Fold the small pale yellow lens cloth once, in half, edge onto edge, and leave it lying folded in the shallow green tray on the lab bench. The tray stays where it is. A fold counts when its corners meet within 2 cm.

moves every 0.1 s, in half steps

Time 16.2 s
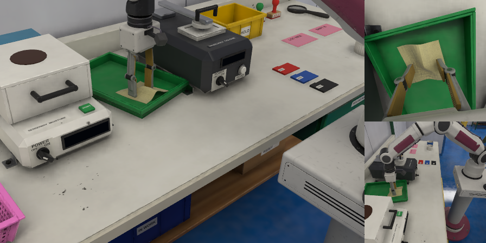C533 R478643507499600500441500419060

R505506495
R505506495500498500508
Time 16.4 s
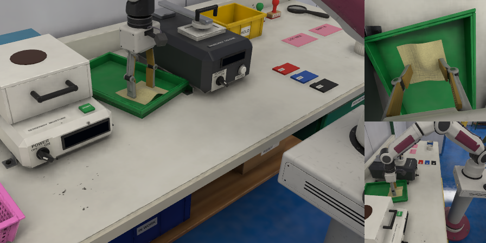C533 R478644507500600500441500420070

R510508494
R510506494500498500500
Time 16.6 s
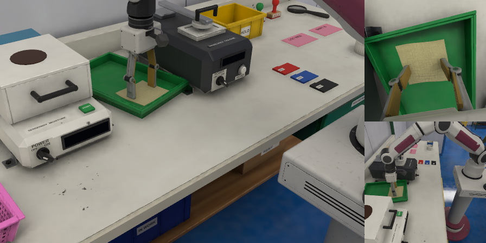C533 R479644507499600500441500419074

R512506493
R512506493
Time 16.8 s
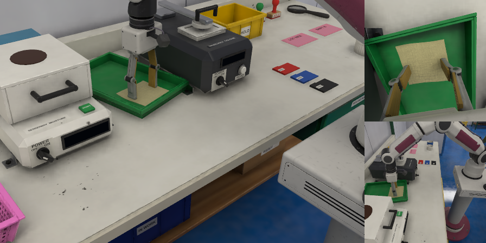C533 R479644506500600500442500419074

R510504494
R505500497500498500500
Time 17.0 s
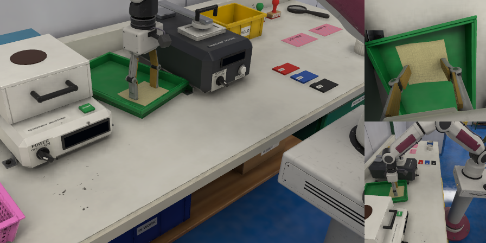C533 R480644506500600500442500419074

R498494501
R490488506
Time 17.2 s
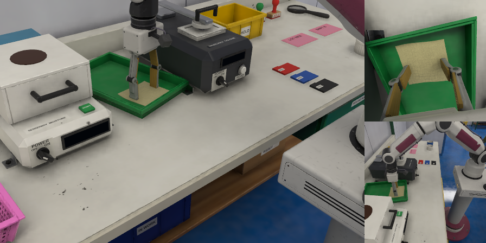C533 R480643506500600500442500418074

R483486510501498502500
R478488513
